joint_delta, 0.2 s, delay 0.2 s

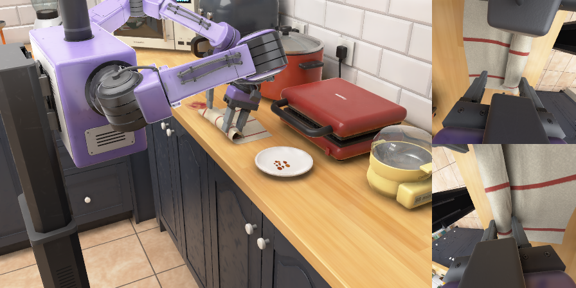R joints 105 18 63 88 -26 -92 1, 438 -31 25, -36 4 -93, 93 -10 -36, 34. L joints 111 30 63 99 -43 -89 -9, 477 99 53, -8 1 -100, -99 11 8, 70. Torso joints 768. Base. Camera -163 -1042 606, 42 78 -47, 87 -49 -3

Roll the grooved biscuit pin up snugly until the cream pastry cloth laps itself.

R500500500500499501499490 L503516489539421554514500 B500500500
